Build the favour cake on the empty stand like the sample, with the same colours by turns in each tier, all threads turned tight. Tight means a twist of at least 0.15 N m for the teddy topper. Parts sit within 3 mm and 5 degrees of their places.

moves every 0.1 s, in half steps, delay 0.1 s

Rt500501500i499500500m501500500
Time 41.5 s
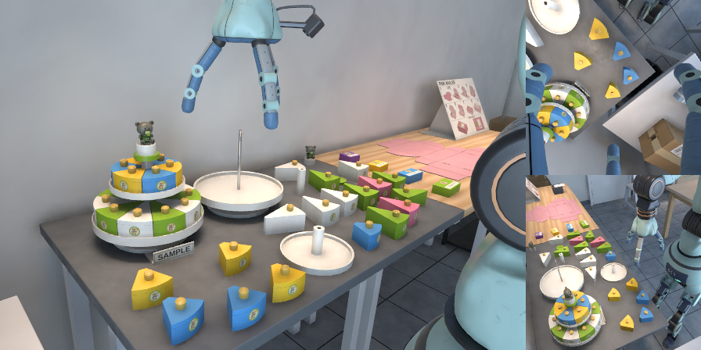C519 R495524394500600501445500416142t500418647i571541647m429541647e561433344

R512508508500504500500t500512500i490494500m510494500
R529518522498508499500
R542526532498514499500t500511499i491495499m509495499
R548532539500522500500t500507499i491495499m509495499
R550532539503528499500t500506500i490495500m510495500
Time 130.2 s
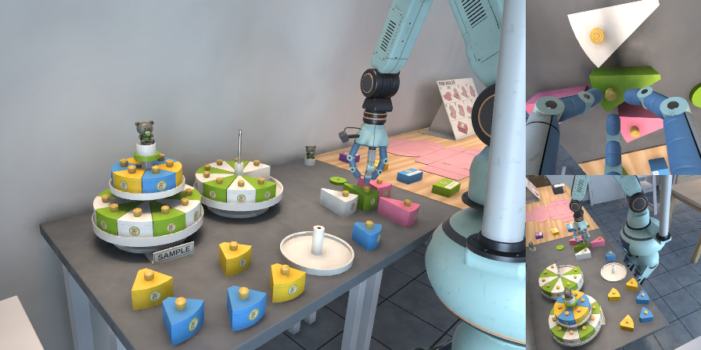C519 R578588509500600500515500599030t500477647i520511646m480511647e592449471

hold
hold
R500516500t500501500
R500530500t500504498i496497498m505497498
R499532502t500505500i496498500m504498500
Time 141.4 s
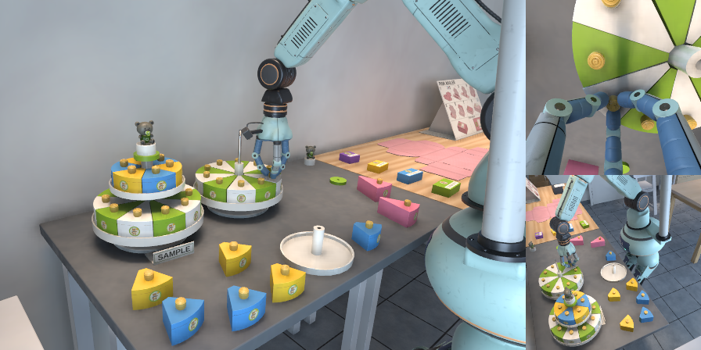C519 R511584497500600500482500598013t500485646i513507646m488507646e563460464

Rt500495500i504502500m496502500
Ri503502500
Rm497501500
R500498500m498501500
R501482498
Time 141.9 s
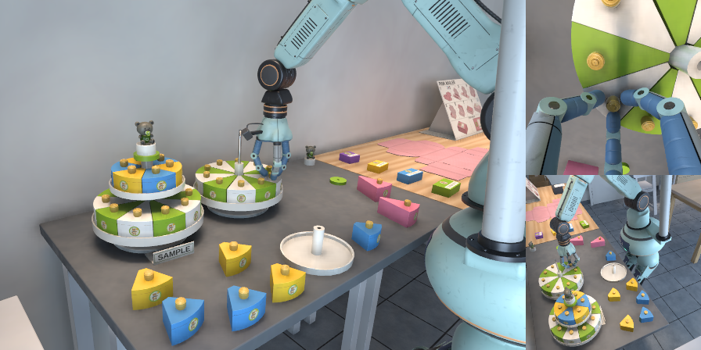C519 R511585497500600500482500598023t500480646i517509646m484509646e563461464

R502468494500502500500i501501500
R510474474500508500500
R520488452500516500500t500493500i506504500m494503500
R530498426502532501500t500492500i507504500m493504500
R538506407500546500500
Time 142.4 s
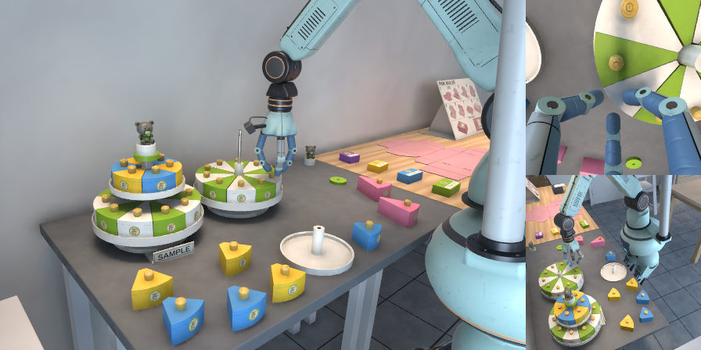C519 R515580489500600500491500600029t500477646i520511646m480511646e567456460

R543512400500556500500
R544518396500562500500
R543518398498564499500
R543518398498562499500
R543518398500556500500
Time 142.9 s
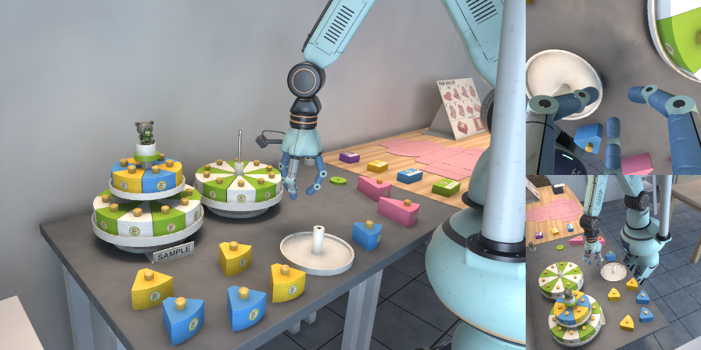C519 R526584462500600500545500590040t500472646i524514646m476514646e571448450

R540518402500548500500
R532514420498530499500
R525510443
R514506471498504499500
hold
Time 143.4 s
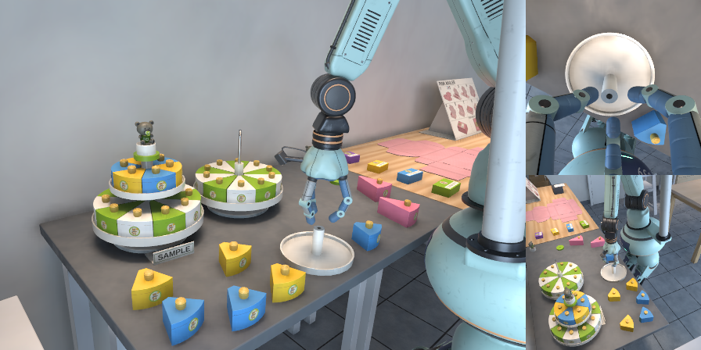C519 R535587440500600500568500573040t500472646i524514646m476514646e572446441

hold
hold
R498520499
R496538499t500504500i497499500m504498500
R498540499
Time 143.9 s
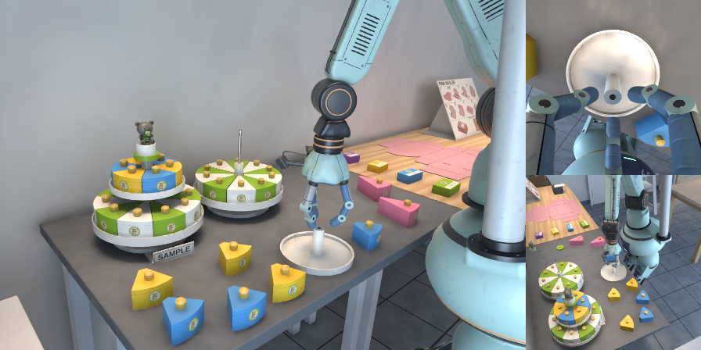C519 R535591440500600500569500573040t500472646i524514646m476514646e570447441

R500532500t500504500
R502518501t500503500i497498500m503498500
R500504500t500503499i496498499m505497498
Rt500501500i498499500m501499500
Rt500503499i496498499m504497499
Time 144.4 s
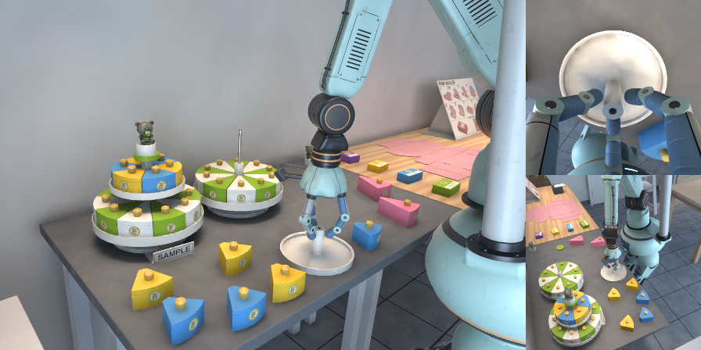C519 R535596440500600500569500573028t500478646i520511646m482511646e564451442

Rt500503501i498499501m502499501
Rt500503501i498499501m503499501
Rt500503501i498499501m499501501
Rt500505500i496498500
Rt500502500i496497500
Rt500504498i497498498m505497498
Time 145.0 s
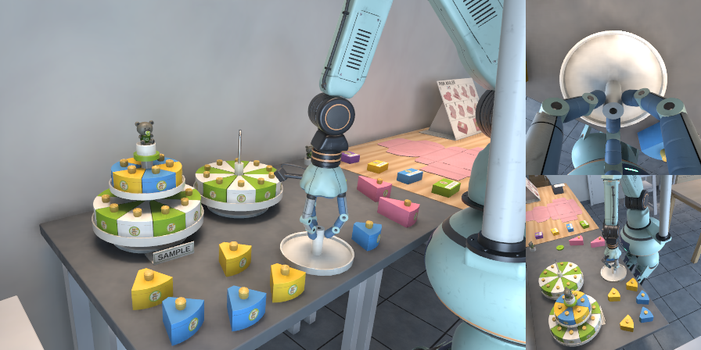C519 R535596440500600500569500573022t500482647i516510647m482510647e564451442

Rt500510495i489493494m514492494
Rt500516492i483490489m520489489
Rt500512494i486492492m515492492
Rm513492493
Ri487492493
hold
R500496500
R500480500
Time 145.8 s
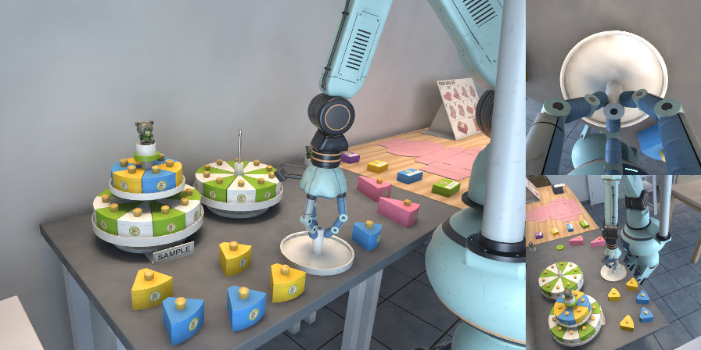C519 R535596440500600500569500573017t500484646i514508646m485509646e564451442

R497460503
R491432514
R481408527t500512494i485491491m515491491
R467404544t500513493i482490489m518490489
R456408557501502498500t500514493i480490488m521490488
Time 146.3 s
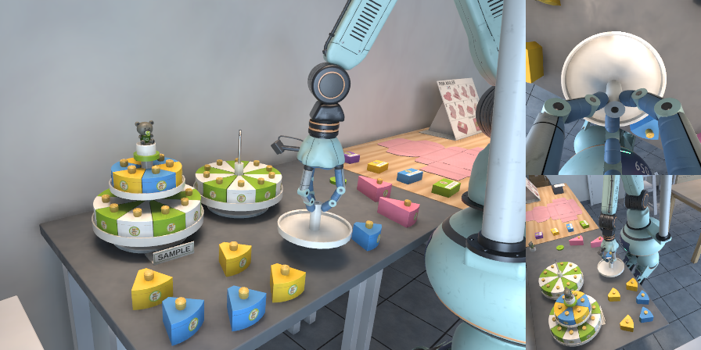C519 R532579444499600500569501573017t500485646i515507646m484508646e576444441

R448416569501504498500i479490487
R444422576500504500500m522490487
R443430578500504500500m522490487
R441432580500504500500
R441434580502504501500
